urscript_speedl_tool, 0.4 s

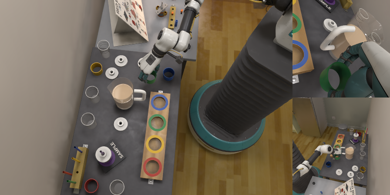R 18 1147 549, 0 100 0, -76 0 -65, 53, tips 15 11 124, 24 79 125, 6 79 125, -9 41 57, -21 40 52. Base. Camera 1275, 0 93 36, 100 0 0

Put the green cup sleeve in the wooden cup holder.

speedl(in_tool([0.116, -0.007, -0.056, 0.00, -0.02, 0.01]), a=5)
rq_move(155)
set_thumb([0.000, 0.000, 0.000])
set_index([0.000, 0.000, 0.000])
set_middle([0.000, 0.000, 0.000])
set_ring([-0.002, 0.002, -0.001])
set_little([-0.001, 0.002, -0.002])
set_base([0.000, 0.000, 0.000])
